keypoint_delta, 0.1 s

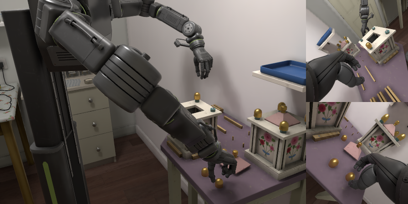R 169 519 660, 0 100 0, 86 0 51, 35, tips 13 16 105, 20 63 106, 5 63 105, -9 34 55, -18 32 50. L 184 334 1098, 0 100 0, -37 0 93, 25, tips 12 -20 104, 20 -58 105, 5 -58 105, -8 -33 55, -18 -33 50. Base. Camera 555, -2 37 93, 100 6 0

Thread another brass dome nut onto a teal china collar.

R499519499497500499505499504t500500500i500500500m500500500r500500499l500500500 L500500500498500504501500495t501501500i500500500l500500500 B500500500
